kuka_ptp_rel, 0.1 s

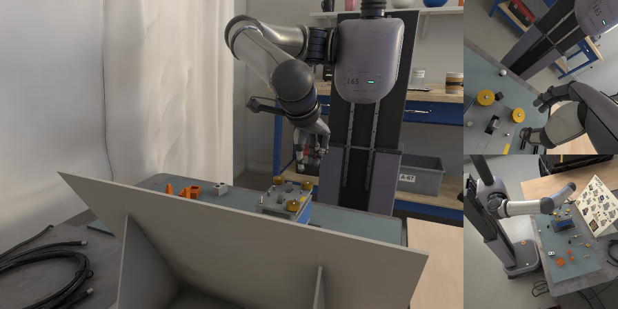R joints 98 26 67 77 135 91 59, 447 -54 917, 0 0 -100, -96 28 0, 35, tips 13 15 105, 20 63 105, 5 63 105, -8 34 55. Torso joints 776. Base. Camera 1099 101 1146, -85 -43 -31, -45 89 0

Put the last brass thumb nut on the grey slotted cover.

PTP_REL {A1 -0.41, A2 -1.56, A3 -0.99, A4 -2.88, A5 -4.15, A6 3.95, A7 -10.42}
GRIP(35.1)
